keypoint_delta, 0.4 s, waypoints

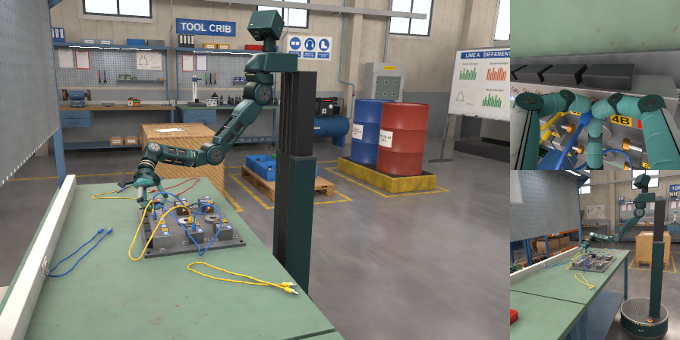R -370 501 1361, 23 91 -34, 36 24 90, 7, tips 0 -14 137, 5 3 133, -13 8 138. Base. Camera 1414, 1 24 97, 100 -2 0

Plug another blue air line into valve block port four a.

R499507497505503511501499499t500504497i500500500m507497496 B500500501
